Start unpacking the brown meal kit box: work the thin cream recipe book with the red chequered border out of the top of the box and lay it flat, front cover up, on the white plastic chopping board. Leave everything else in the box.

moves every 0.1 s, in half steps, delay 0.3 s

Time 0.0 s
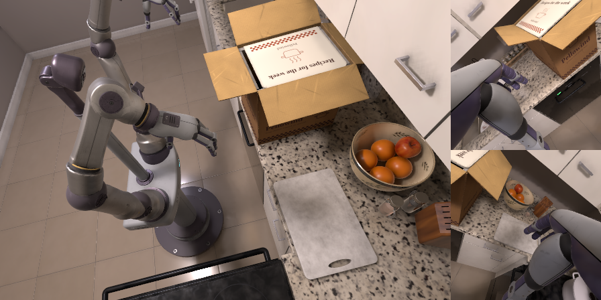C557 R457642347500600501600500499106t516488636i528615637m505616638r482616634 L416642499501600500401501489106t517512636i528385637m505384638r482384634

hold
R506498510502496496500
R516496528505490490500
R530494551507486486500
R541492567507482484500
R549492579507480481500
R551492582510478478500
R551492585510476478500
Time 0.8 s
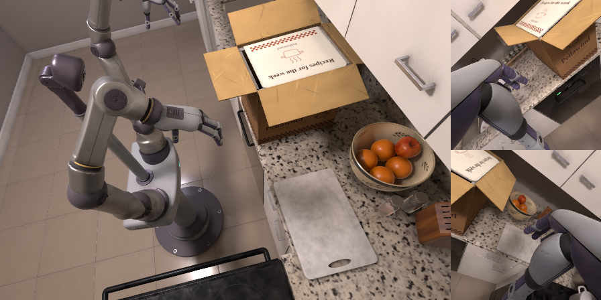C557 R462641355508600504599492507106t516488636i528615637m506616638r482616634 L416642499501600500401501489106t517512636i528385637m505384638r482384634

R552494587509476477500
R554496585509476477500
R554498585512476477500
R554500585512474477500
R554502585510474478500
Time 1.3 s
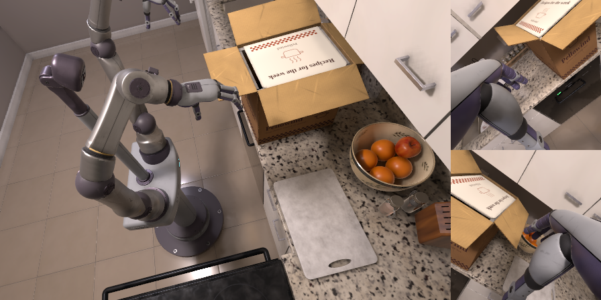C557 R476639378525596515592472526106t516488636i528615637m506616638r482616634 L416642499501600500401501489106t517512636i528385637m505384638r482384634

R554502585510474478500
R557504586512476477500
R557506586512476477500
R557508586512478477500
R554508580512480477500
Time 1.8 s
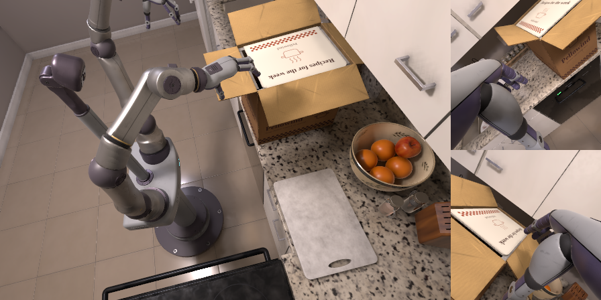C557 R491638402538587530576452543106t516488636i528615637m505616638r482616634 L416642499501600500401501489106t517512636i528385637m506384638r482384634

R552508574510484478500
R543506563510486481500
R532504547508490485500
R519500526507494489500
hold
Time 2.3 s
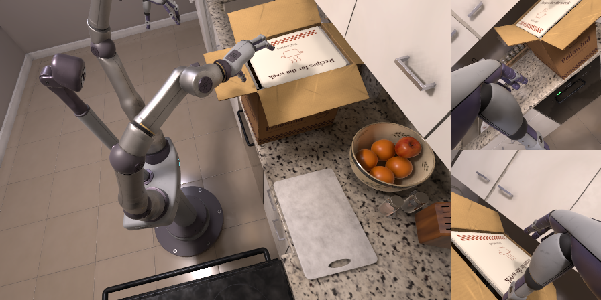C557 R506640424547575546556434550106t516488636i528615637m506616638r482616634 L416642499501600500401501489106t517512636i528385637m505384638r482384634

hold
hold
R503502500
R513516500498500501500
R524530501
R527532501498500501500
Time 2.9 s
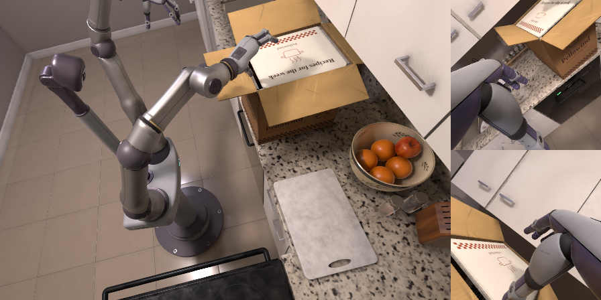C557 R509640429550571550550429550106t516488636i528615637m506616638r482616634 L416642499501600500401501489106t517512636i528385637m506384638r482384634

R523528502
R517524504498498501500
R514520504
R511514504
R510510505
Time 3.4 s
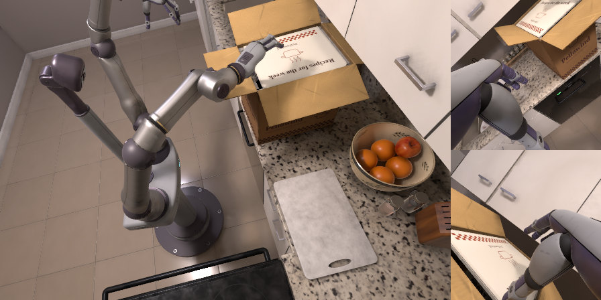C557 R514646430550571549550430551106t516488636i528615637m506616638r482616634 L416642499501600500401501489106t517512636i528385637m506384638r482384634

R511508507
R510504505
R511504504
R512504505502500499500
R512504505
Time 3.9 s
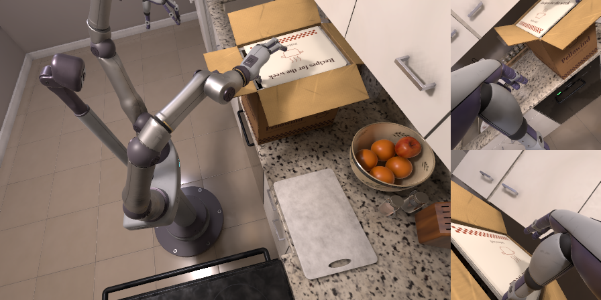C557 R518650431549572549550431551106t517487636i528615637m505616638r482616634 L416642499501600500401501489106t517512636i528385637m505384638r482384634

R511504504
R510504502500500497500
R504504502t499500500
R501504502502500499500
hold
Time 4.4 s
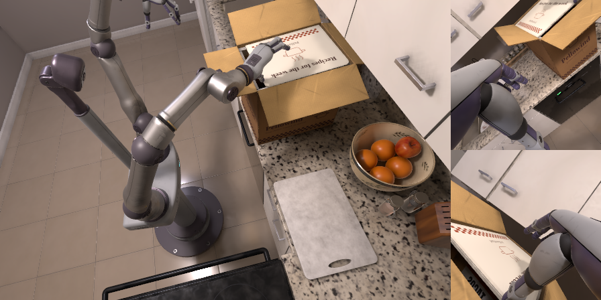C557 R520650432549572550550430551106t517488636i528615637m506616638r482616634 L416642499501600500401501489106t517512636i528385637m506384638r482384634

hold
hold
R503504500t500499500
Rt500498500
hold
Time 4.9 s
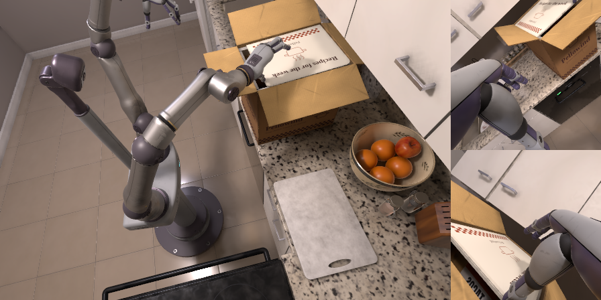C557 R520650432549571550550430551106t516488636i528615637m506616638r482616634 L416642499501600500401501489106t517512636i528385637m505384638r482384634

hold
hold
hold
Rt500497499
hold
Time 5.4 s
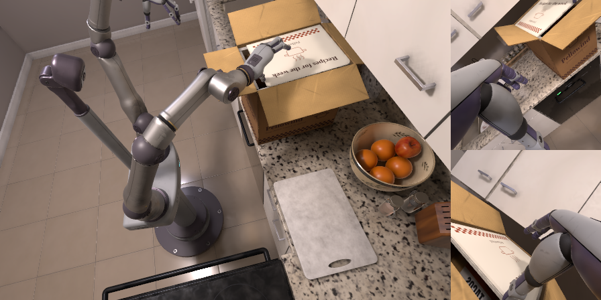C557 R521650432549571550550430551106t516489636i528615637m506616638r482616634 L416642499501600500401501489106t517512636i528385637m506384638r482384634

hold
hold
hold
R494504500
R490506498500498500500
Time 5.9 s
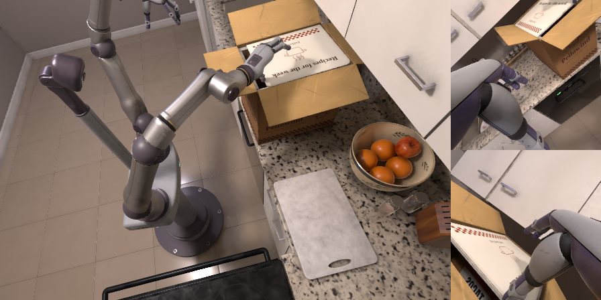C557 R521650432549571550550430551106t517488636i528615637m506616638r482616634 L416642499501600500401501489106t517512636i528385637m506384638r482384634

R492508499
R496510501t500501500
R497514503t500501501
R498516501500498500500
R501516502
R501516502503500500500
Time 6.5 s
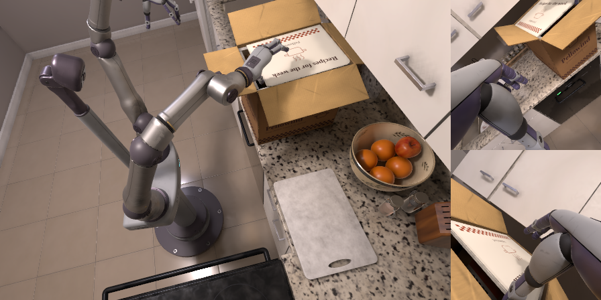C557 R519652432549571550549430551106t516486635i528615637m506616638r482616634 L416642499501600500401501489106t517512636i528385637m506384638r482384634

R503516503504500499500
R505514503503498497500
R507512505503498495500
R505510506505500496500
R503506503
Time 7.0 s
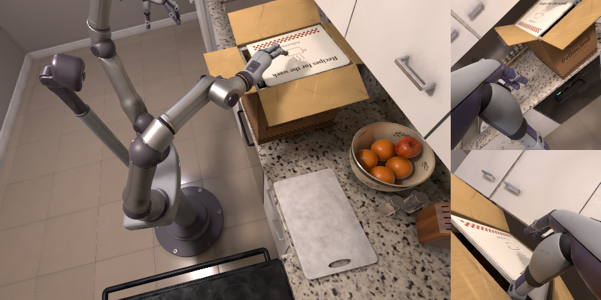C557 R519656433549570552549429550106t516487635i528615637m505616638r482616634 L416642499501600500401501489106t517512636i528385637m506384638r482384634

hold
hold
hold
Ri500504498m500490500r501494500
Ri500496501m500484501r502484503
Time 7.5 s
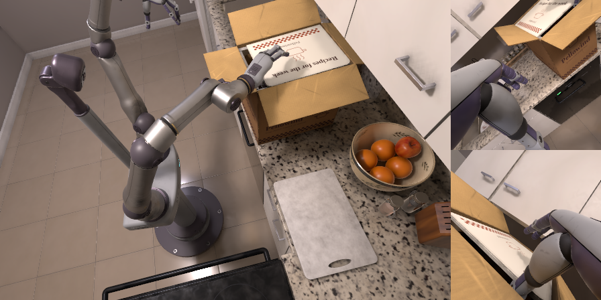C557 R520658433550568554547427549106t516487635i528615637m506616638r482616634 L416642499501600500401501489106t517512636i528385637m506384638r482384634

Ri498484504m500484501r502484502
Rm500492503r501484501
Ri498484503m500493503r501484500
Ri498484501m500492502r501485500
Ri498484501m500489501r501487500
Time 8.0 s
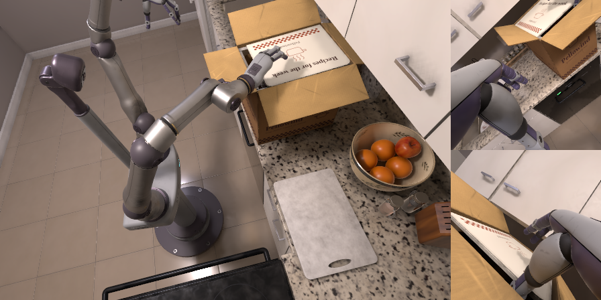C557 R520658434550568554547427549102t516487635i528610639m505601639r484602636 L416642499501600500401501489106t517512636i528385637m506384638r482384634

Ri498484500m500489500r501488499
Ri499484499m500489500r501488499
Ri499484498m500489500r501489499
Ri499484497m500489499r501489499
Ri499487497m500488498r501491499
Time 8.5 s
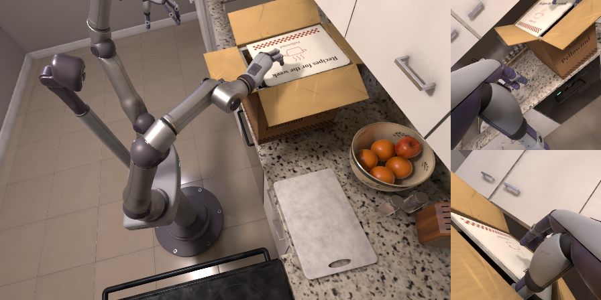C557 R520658434550568554547427549081t516487635i525583642m505587642r486580636 L416642499501600500401501489106t517512636i528385637m506384638r482384634

Rm500488498
Rt500509501i499493499m500490497r500496499
R502496499503500497500t500510502m500490498r501494499
R503494500505500493500t500509501m500492499
R502490499505500493500m500494500r500495500
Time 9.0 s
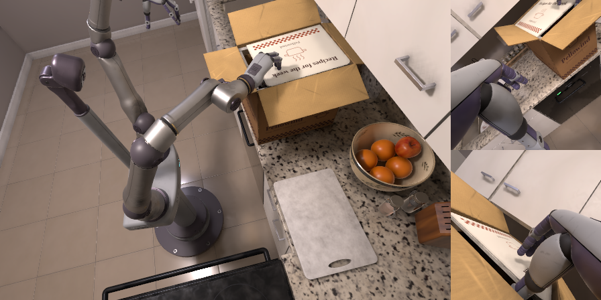C557 R520658434550568554547427549061t516487635i523561638m505569640r487564634 L416642499501600500401501489106t517512636i528385637m505384638r482384634

R502488499506500495500t500504501i500498499m500499499r500495500
R502484499506500495500t500516502i499491497m500498498r500495500
R500484500508500494500t500531501i499485493m500494496
R500482500508500494500t500540498i499482491m500492495
R504484502509500495500t499534497i499488493
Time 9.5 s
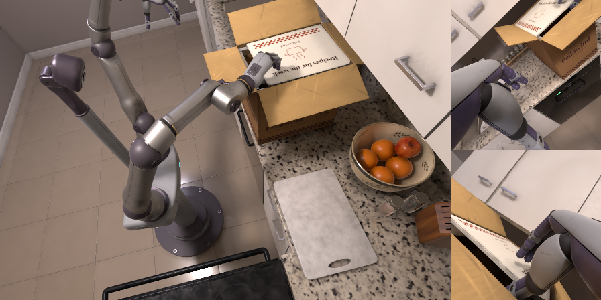C557 R521656433553564556544423546044t518496637i523556638m505558638r488556634 L416642499501600500401501489106t517512636i528385637m506384638r482384634

R504486502510500497500t500535490i499486493m500489497
R504490502510502499500t499530491i499484492m500491499
R504490502510502499500t499526492i499482490
R504490502511500501500i498480488m500495498
R504490499510500502500m500495497
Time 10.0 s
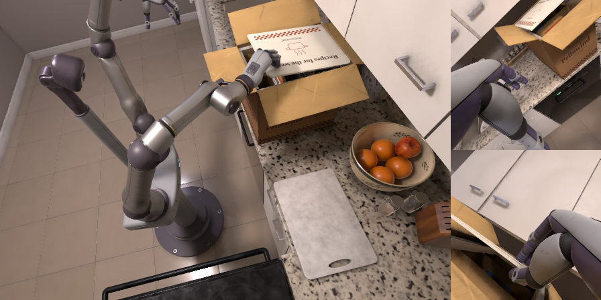C557 R521650432556556561541417539008t520523637i522546634m505548632r488553633 L416642499501600500401501489106t517512636i528385637m506384638r482384634

R503490497510502502500
R503490497510502502500
R503488497508500501500
R503486497508500501500t500514497i499486492m500496498
R502486496510502499500t500511498i499487493m500497499
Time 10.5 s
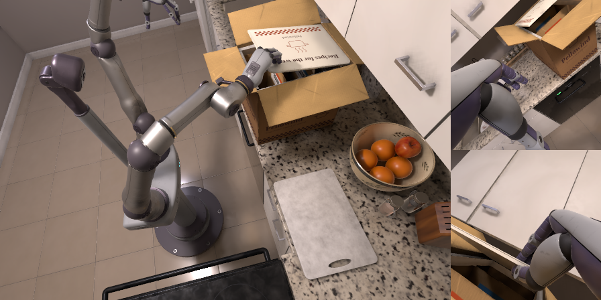C557 R521645432558547566540413528002t519526635i522545634m505545633r488553633 L416642499501600500401501489106t517512636i528385637m506384638r482384634

R502486496510502497500
R502486496509502495500t500516497m500497498
R502486496509502495500
R502484496510504494500
R502486496510504494500t501520495i499487492m500495497
